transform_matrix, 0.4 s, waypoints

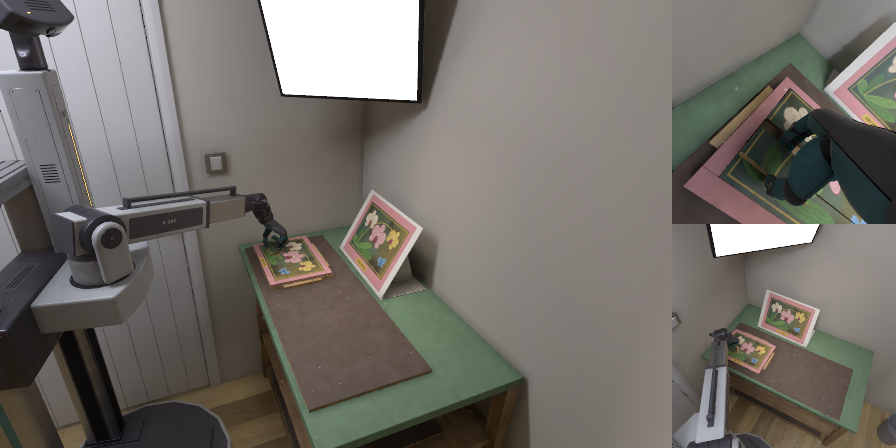R 533 490 51, -22 -3 -97, 95 20 -23, 45, tips 16 16 122, 23 77 123, 6 75 124, -8 28 65, -16 31 57. Base. Camera 491 -1055 868, 18 89 -42, 98 -20 0
matrix: -0.199 0.954 -0.225 0.533 0.980 0.196 -0.034 0.490 0.012 -0.227 -0.974 0.051; gripper: 0.045; thumb: 0.016 0.016 0.122; index: 0.023 0.077 0.123; middle: 0.006 0.075 0.124; ring: -0.008 0.028 0.065; little: -0.016 0.031 0.057
base: 0.000 0.000 0.000

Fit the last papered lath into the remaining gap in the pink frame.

matrix: -0.200 0.967 -0.159 0.533 0.980 0.199 -0.024 0.490 0.009 -0.161 -0.987 0.054; gripper: 0.047; thumb: 0.016 0.015 0.122; index: 0.023 0.078 0.123; middle: 0.006 0.076 0.124; ring: -0.009 0.028 0.065; little: -0.016 0.031 0.056
